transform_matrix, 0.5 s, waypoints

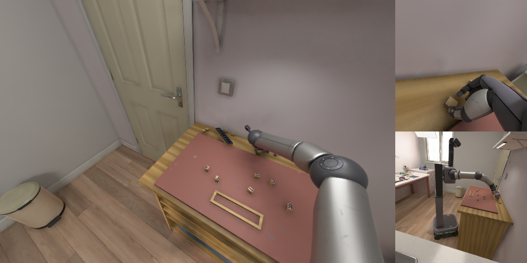R 647 -340 882, 34 3 -94, 8 -100 0, 14, tips 13 20 105, 13 58 106, 5 37 62, -9 34 55. Base. Head 0 40. Camera 136 -2 1441, 76 0 -64, 0 -100 0
matrix: 0.936 0.085 0.342 0.647 0.079 -0.996 0.032 -0.340 0.343 -0.003 -0.939 0.882; gripper: 0.014; thumb: 0.013 0.020 0.105; index: 0.013 0.058 0.106; middle: 0.005 0.037 0.062; ring: -0.009 0.034 0.055
base: 0.000 0.000 0.000
head: 0.000 0.699

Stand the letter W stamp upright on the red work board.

matrix: 0.936 0.085 0.342 0.650 0.079 -0.996 0.031 -0.339 0.343 -0.002 -0.939 0.865; gripper: 0.007; thumb: 0.013 0.025 0.103; index: 0.013 0.050 0.104
head: 0.001 0.700
